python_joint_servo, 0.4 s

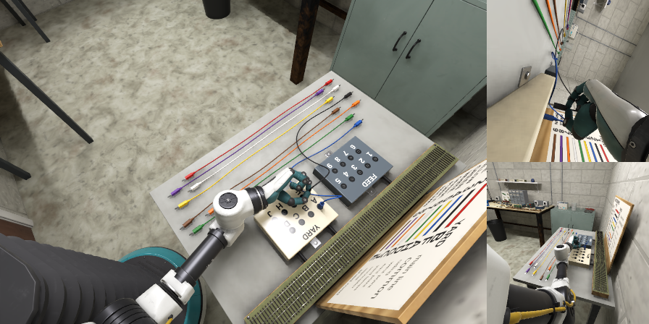R joints 16 18 59 -81 -32 31, 568 -496 82, 21 -94 -26, 97 17 16, 0, tips 15 40 106, 20 55 109, 7 45 63, -10 43 56, -22 42 51. Torso joints 428. Base. Camera 292 -471 694, 40 25 -88, 45 -89 -5
arm.servo_j([0.288, 0.319, 1.032, -1.414, -0.551, 0.549])
arm.gripper.move(0.000)
arm.move_thumb(0.015, 0.040, 0.106)
arm.move_index(0.020, 0.055, 0.109)
arm.move_middle(0.007, 0.045, 0.063)
arm.move_ring(-0.010, 0.043, 0.056)
arm.move_little(-0.022, 0.042, 0.051)
torso.move(0.428)
base.move(0.000, 0.000, 0.000)

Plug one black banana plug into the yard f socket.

arm.servo_j([0.278, 0.308, 1.094, -1.315, -0.568, 0.424])
arm.move_thumb(0.019, 0.051, 0.100)
arm.move_index(0.021, 0.041, 0.101)
arm.move_ring(-0.010, 0.044, 0.055)
arm.move_little(-0.021, 0.042, 0.051)
